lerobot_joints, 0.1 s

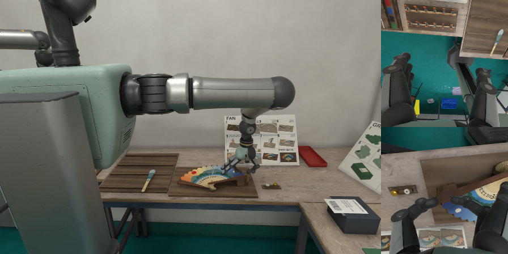R joints 79 86 -104 98 -65 -3 12, 380 -538 77, 0 3 -100, 0 100 3, 21, tips 0 -21 129, 23 102 129, 0 18 131, -23 102 129. L joints 161 55 -143 119 -84 35 -132, 418 358 416, -1 0 -100, 0 -100 0, 126, tips 0 76 145, 23 -74 147, 0 -74 147, -23 -74 147. Torso joints 822. Base. Camera -510 -392 632, 94 11 -33, 10 -99 -5
{"right_j1.pos": 78.8, "right_j2.pos": 85.7, "right_j3.pos": -103.6, "right_j4.pos": 98.4, "right_j5.pos": -65.1, "right_j6.pos": -3.0, "right_j7.pos": 11.8, "right_grip.pos": 17, "right_thumb_x.pos": 0.0, "right_thumb_y.pos": -20.6, "right_thumb_z.pos": 128.6, "right_index_x.pos": 23.0, "right_index_y.pos": 102.4, "right_index_z.pos": 129.2, "right_middle_x.pos": 0.0, "right_middle_y.pos": 18.4, "right_middle_z.pos": 130.8, "right_ring_x.pos": -23.0, "right_ring_y.pos": 102.3, "right_ring_z.pos": 129.4, "left_j1.pos": 160.8, "left_j2.pos": 54.7, "left_j3.pos": -143.1, "left_j4.pos": 119.0, "left_j5.pos": -83.7, "left_j6.pos": 35.4, "left_j7.pos": -131.9, "left_grip.pos": 100, "left_thumb_x.pos": 0.0, "left_thumb_y.pos": 75.7, "left_thumb_z.pos": 144.9, "left_index_x.pos": 23.0, "left_index_y.pos": -74.1, "left_index_z.pos": 146.5, "left_middle_x.pos": 0.0, "left_middle_y.pos": -74.1, "left_middle_z.pos": 146.5, "left_ring_x.pos": -23.0, "left_ring_y.pos": -74.1, "left_ring_z.pos": 146.5, "t1.pos": 822.0, "forward.pos": 0.0, "left.pos": 0.0, "turn_left.pos": 0.0}

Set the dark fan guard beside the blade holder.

{"right_j1.pos": 76.8, "right_j2.pos": 86.0, "right_j3.pos": -101.9, "right_j4.pos": 103.8, "right_j5.pos": -64.4, "right_j6.pos": -5.2, "right_j7.pos": 39.9, "right_grip.pos": 17, "right_thumb_x.pos": 0.0, "right_thumb_y.pos": -20.5, "right_thumb_z.pos": 128.6, "right_index_x.pos": 23.0, "right_index_y.pos": 102.2, "right_index_z.pos": 129.6, "right_middle_x.pos": 0.0, "right_middle_y.pos": 17.8, "right_middle_z.pos": 130.7, "right_ring_x.pos": -23.0, "right_ring_y.pos": 102.5, "right_ring_z.pos": 129.7, "left_j1.pos": 160.8, "left_j2.pos": 54.7, "left_j3.pos": -143.1, "left_j4.pos": 119.0, "left_j5.pos": -83.7, "left_j6.pos": 35.4, "left_j7.pos": -131.9, "left_grip.pos": 100, "left_thumb_x.pos": 0.0, "left_thumb_y.pos": 75.8, "left_thumb_z.pos": 144.9, "left_index_x.pos": 23.0, "left_index_y.pos": -74.1, "left_index_z.pos": 146.5, "left_middle_x.pos": 0.0, "left_middle_y.pos": -74.1, "left_middle_z.pos": 146.5, "left_ring_x.pos": -23.0, "left_ring_y.pos": -74.1, "left_ring_z.pos": 146.5, "t1.pos": 822.0, "forward.pos": 0.1, "left.pos": 0.0, "turn_left.pos": 0.0}
